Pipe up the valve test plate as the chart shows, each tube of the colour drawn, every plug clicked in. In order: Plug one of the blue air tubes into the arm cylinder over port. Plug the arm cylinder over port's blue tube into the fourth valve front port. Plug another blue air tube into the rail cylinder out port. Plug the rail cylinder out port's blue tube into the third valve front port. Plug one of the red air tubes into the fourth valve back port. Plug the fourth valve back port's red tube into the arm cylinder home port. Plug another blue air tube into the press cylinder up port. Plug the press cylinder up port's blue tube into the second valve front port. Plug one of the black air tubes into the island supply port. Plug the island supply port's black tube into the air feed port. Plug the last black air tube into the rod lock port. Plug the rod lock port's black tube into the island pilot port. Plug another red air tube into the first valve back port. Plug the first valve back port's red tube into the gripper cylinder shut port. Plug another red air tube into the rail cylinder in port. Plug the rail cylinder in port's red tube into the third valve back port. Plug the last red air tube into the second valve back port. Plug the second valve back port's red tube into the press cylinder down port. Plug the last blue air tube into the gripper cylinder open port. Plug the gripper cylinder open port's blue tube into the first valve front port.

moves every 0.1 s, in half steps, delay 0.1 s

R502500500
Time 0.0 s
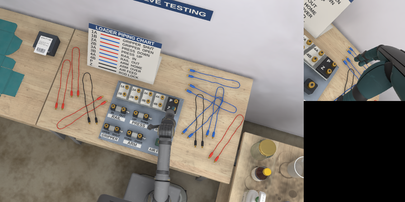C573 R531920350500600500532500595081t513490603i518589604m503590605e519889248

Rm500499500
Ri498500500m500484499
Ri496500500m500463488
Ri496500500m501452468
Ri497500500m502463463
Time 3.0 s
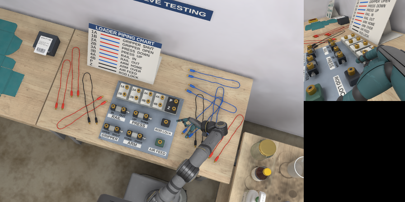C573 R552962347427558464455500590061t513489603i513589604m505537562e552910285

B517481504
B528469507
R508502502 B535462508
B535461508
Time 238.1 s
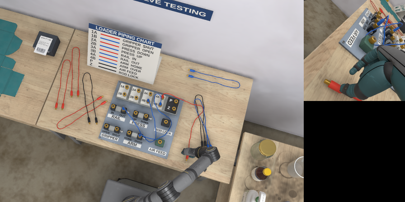C573 R559978314498600495407500538012t513522605i513557605m506536562e529909261

R387458535450500521500t500502500i500499500
R398482531457500518500t500502500i500499500
R429496522470500513500t500505499i500495499m500500499
R462498512t499500500i500501500m499500500
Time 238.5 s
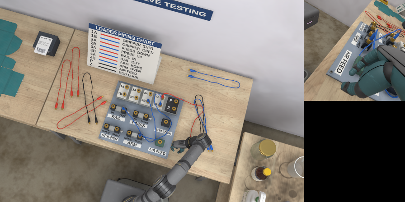C573 R543971318488594470407500538007t513525605i513554605m506536562e524908267

R485500505t500504499i500497499m500500499
Rt500498501i500501501m500500501
Rt500502500i500498500m500501500
Rt500506499i500495499m500500498
Rt500499500i500501500m500500501
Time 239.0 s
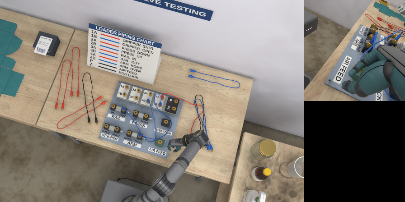C573 R539971319486593465407500538004t513528604i513552605m505536562e524908269

Rm500500501 B502493500
B507481500
B512466500
B516454500
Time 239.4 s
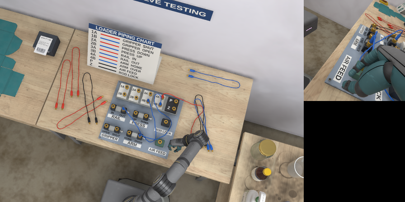C573 R541970319486593465407500538005t513527604i513552605m505537562e527908269

B519445500
B521440500
B522438500
B521439500
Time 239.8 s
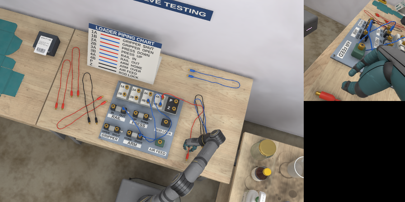C573 R564971319486593465407500538006t513527604i513553605m505537562e548908270

B519444500
B516453500
B512465500
B508479500
